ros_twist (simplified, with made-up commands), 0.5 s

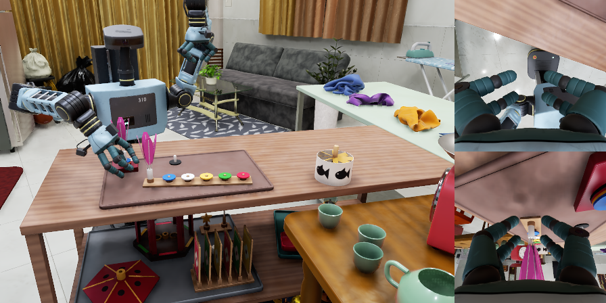R 637 -189 904, 36 50 -79, -82 58 0, 33, tips 19 -25 131, 19 25 131, -19 25 131, -19 -25 131. L 367 183 1133, 0 0 -100, 0 -100 0, 35, tips 19 25 110, 19 -25 110, -19 -25 110, -19 25 110. Base. Camera 1591 -437 1332, -79 48 -37, 52 85 0

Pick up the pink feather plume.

right_twist: {linear: {x: 0.040, y: 0.068, z: -0.006}, angular: {x: 0.00, y: 0.00, z: 0.00}}
right_gripper: {position: 0.033}
right_thumb: {thumb_x: 0.000, thumb_y: 0.000, thumb_z: 0.000}
right_index: {index_x: 0.000, index_y: 0.000, index_z: 0.000}
right_middle: {middle_x: 0.000, middle_y: 0.000, middle_z: 0.000}
right_ring: {ring_x: 0.000, ring_y: 0.000, ring_z: 0.000}
left_twist: {linear: {x: 0.000, y: 0.000, z: 0.000}, angular: {x: 0.00, y: 0.00, z: 0.00}}
left_gripper: {position: 0.035}
left_thumb: {thumb_x: 0.000, thumb_y: 0.000, thumb_z: 0.000}
left_index: {index_x: 0.000, index_y: 0.000, index_z: 0.000}
left_middle: {middle_x: 0.000, middle_y: 0.000, middle_z: 0.000}
left_ring: {ring_x: 0.000, ring_y: 0.000, ring_z: 0.000}
cmd_vel: {linear: {x: 0.000, y: 0.000}, angular: {z: 0.000}}
